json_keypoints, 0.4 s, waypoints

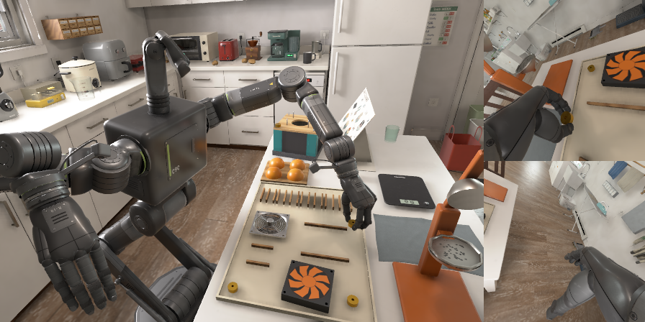R 277 -458 1066, -1 0 -100, 94 -35 0, 96, tips 15 -12 123, 21 106 124, 4 106 125, -13 107 122, -28 104 102. L 609 112 856, 1 0 -100, -80 61 -1, 20, tips 15 -28 125, 24 -63 126, 6 -63 125, -10 -43 56, -22 -42 51. Base. Camera 676 -637 1452, -44 76 -47, 88 47 -6
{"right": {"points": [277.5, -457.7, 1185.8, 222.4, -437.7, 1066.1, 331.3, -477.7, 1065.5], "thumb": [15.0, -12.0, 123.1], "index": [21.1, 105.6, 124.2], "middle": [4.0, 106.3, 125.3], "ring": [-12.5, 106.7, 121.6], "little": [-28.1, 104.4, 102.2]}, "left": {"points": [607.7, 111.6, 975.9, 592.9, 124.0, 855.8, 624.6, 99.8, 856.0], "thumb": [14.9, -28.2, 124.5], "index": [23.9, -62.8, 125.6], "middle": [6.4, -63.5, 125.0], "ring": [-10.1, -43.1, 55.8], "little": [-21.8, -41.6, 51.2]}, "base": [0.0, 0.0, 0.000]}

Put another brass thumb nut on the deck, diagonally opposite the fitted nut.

{"right": {"points": [275.9, -456.8, 1187.0, 221.1, -436.8, 1067.2, 329.9, -476.8, 1066.8]}, "left": {"points": [563.2, 219.9, 996.5, 552.0, 222.3, 876.4, 577.0, 217.4, 876.7], "thumb": [17.9, -44.2, 120.5], "index": [23.0, -54.8, 123.5], "middle": [6.0, -57.3, 122.6], "ring": [-10.4, -42.6, 55.9], "little": [-21.2, -41.2, 51.7]}}
